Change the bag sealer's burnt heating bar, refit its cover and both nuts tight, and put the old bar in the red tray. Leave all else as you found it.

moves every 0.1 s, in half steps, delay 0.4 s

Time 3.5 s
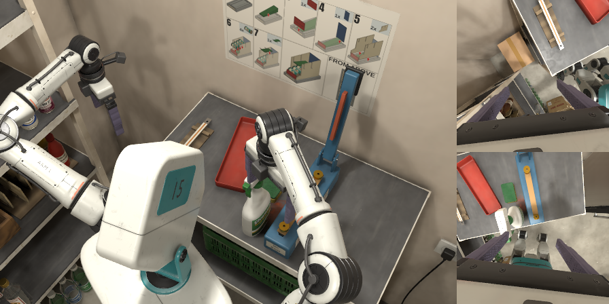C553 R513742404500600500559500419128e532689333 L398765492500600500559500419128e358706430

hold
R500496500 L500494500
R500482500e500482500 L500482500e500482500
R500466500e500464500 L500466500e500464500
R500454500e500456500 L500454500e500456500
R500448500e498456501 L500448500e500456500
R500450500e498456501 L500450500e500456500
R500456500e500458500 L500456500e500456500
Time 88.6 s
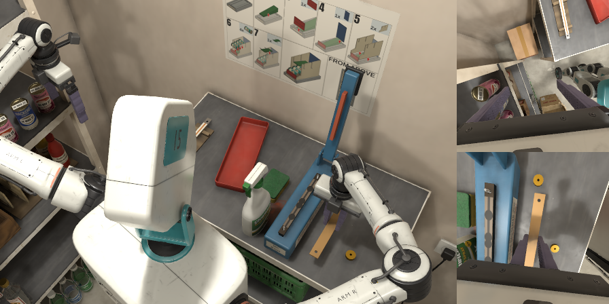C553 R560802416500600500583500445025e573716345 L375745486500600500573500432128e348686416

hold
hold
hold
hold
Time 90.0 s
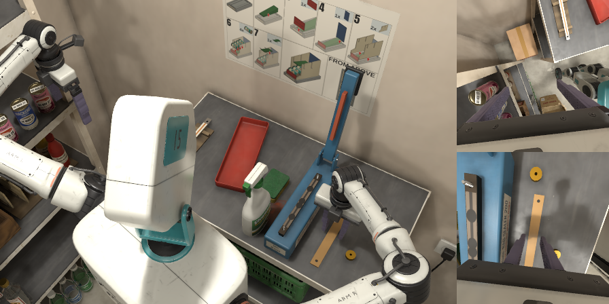C553 R560803416501600500583500445040e573715344 L379749487500600500573500432128e348687420

R603468483 L553558519
R599476483 L537542513500500500460
R588478486 L523526508500502500460
R565484491 L512512503502502499469
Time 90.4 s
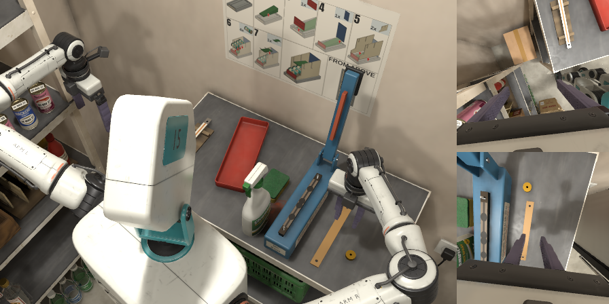C553 R572786414500600501583500445040e574709339 L393765492500600500573500432122e351692432

R540490494
R518496497
hold
hold
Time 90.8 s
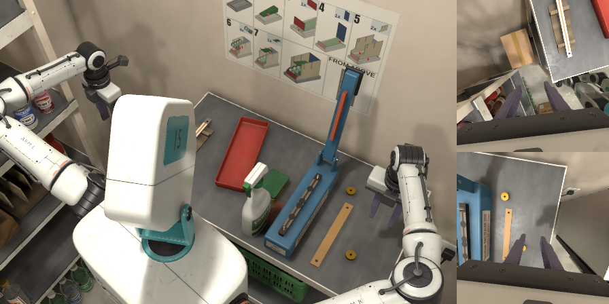C553 R592780411500600500583500445040e575710338 L400773494499600500573500432041e353696438

R500500500
Le495518504
Re498492501 Le487540507
L497502500e487548509
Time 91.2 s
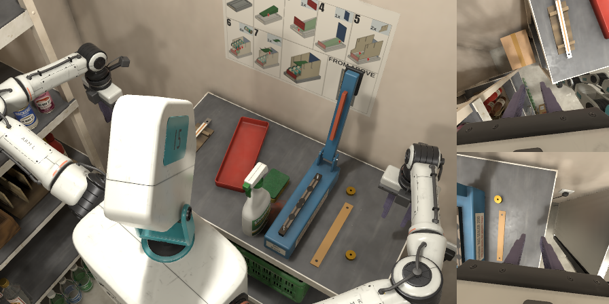C553 R596780410500600500583500445040e575710338 L401773494500600500573500432040e352696437

Le489548508
Le494542509
Le497538510
Le496540508
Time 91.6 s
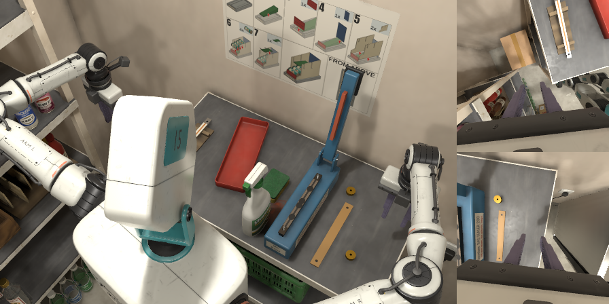C553 R596780410500600500583500445040e574709338 L401773494500600500573500431040e350703438

Le499536508
Le500528507
L500500500e499528506
Le500528507
